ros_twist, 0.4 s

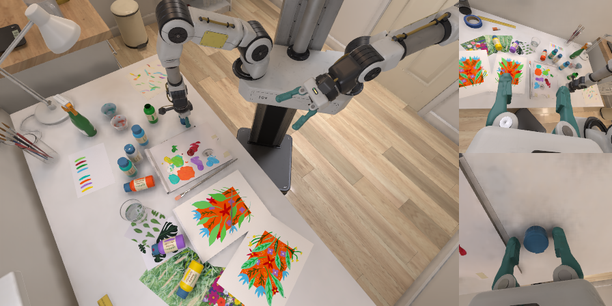R 148 -443 17, 0 0 -100, -73 -68 0, 53. L 359 -59 440, 40 -72 -57, -81 -57 14, 72. Camera 748 -167 909, -46 -4 -89, -16 99 4

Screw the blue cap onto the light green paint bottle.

right_twist: {linear: {x: -0.001, y: 0.001, z: 0.000}, angular: {x: 0.00, y: 0.00, z: 0.00}}
right_gripper: {position: 0.013}
left_twist: {linear: {x: 0.000, y: 0.000, z: 0.000}, angular: {x: 0.00, y: 0.00, z: 0.00}}
left_gripper: {position: 0.072}
